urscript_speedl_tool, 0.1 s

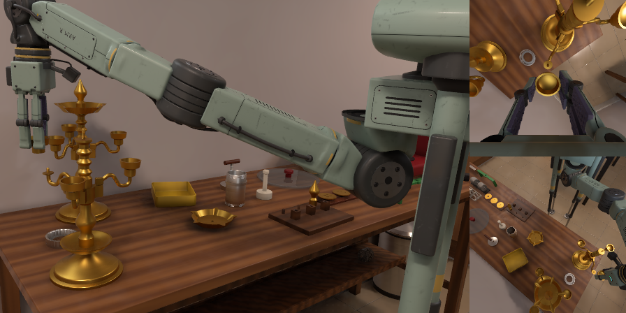R -382 198 865, 0 100 0, 3 0 -100, 40. Base. Camera 467, 1 24 97, 100 -6 0

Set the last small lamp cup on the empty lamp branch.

speedl(in_tool([0.049, 0.005, 0.081, 0.00, 0.00, 0.00]), a=5)
rq_move(200)
set_base([0.000, 0.000, 0.00])
